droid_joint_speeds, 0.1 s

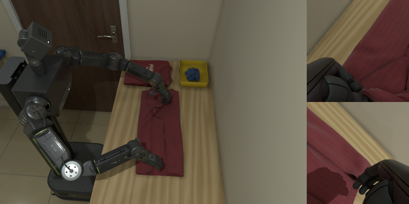R joints 50 40 -55 82 41 -61 35, 626 -243 73, -3 0 -100, 100 3 -3, 35, tips 13 16 105, 18 63 105, 3 64 105, -10 63 103, -23 65 92. L joints 63 29 -70 55 61 -55 14, 662 220 43, -17 4 -99, -96 21 17, 0, tips 13 -35 106, 16 -45 106, 4 -41 106, -10 -38 102, -24 -40 92. Torso joints 749. Base. Camera 663 -822 1265, -5 65 -76, 100 8 1

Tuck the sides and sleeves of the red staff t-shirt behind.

[0.00, 0.00, 0.00, 0.00, 0.00, 0.00, 0.00, 0.56, 0.000, 0.000, 0.000, 0.000, 0.000, 0.000, 0.000, 0.000, 0.000, 0.000, 0.000, 0.000, 0.000, 0.000, 0.000, -0.01, -0.09, 0.01, -0.19, 0.02, 0.06, -0.10, 1.00, 0.000, 0.000, 0.000, 0.000, 0.000, 0.000, 0.000, 0.000, 0.000, 0.000, 0.000, 0.000, 0.000, 0.000, 0.000, 0.000, 0.000, 0.000, 0.00]
